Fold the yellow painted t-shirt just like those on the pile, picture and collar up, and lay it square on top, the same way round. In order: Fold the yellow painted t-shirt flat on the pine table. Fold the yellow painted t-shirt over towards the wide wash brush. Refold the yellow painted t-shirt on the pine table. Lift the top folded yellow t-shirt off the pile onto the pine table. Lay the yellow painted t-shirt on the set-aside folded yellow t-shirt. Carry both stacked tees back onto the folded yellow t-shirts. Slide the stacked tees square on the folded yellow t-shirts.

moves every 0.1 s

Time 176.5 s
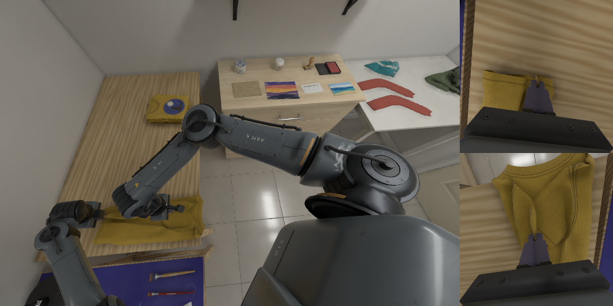C566 R431683266500600500507500400004e483581306 L353686260474596498493500600003e425618197 E444565

R499486506 L499494509500500502500
R499486507e500488505 L499495510
R500486508 L499496511501500501500
R499486509 L499495511
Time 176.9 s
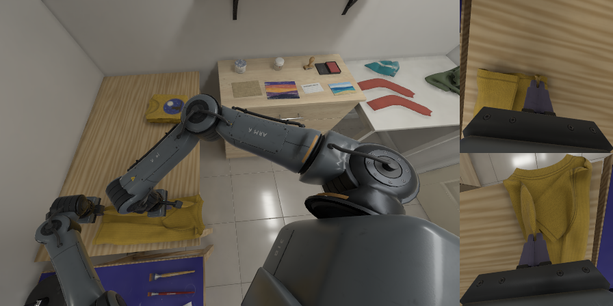C566 R431676269500600500507500400004e484576309 L352684264472596499493499600003e425616200 E444565

R499487509 L499495512501500501500
R499487510 L499496512501500502500
R499488511 L499497511
R499490511 L499497512501500501500
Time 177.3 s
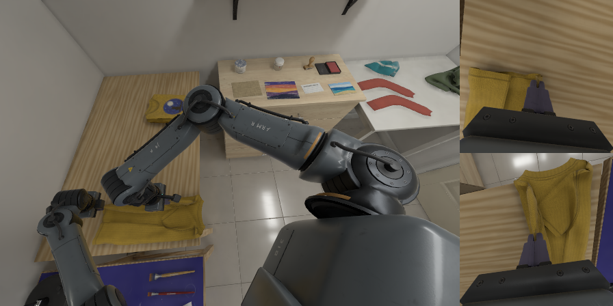C566 R430670273500600500507500400004e485573312 L352682269470595500493498600003e425613203 E444565

R499491511e502490505 L499497512501500501500
R499492511e502488505 L499498511501501501500e502495508
R499493511e502489504 L499499511501501501500e502496508
R500494510e502490504 L499500510501500501500e501494509
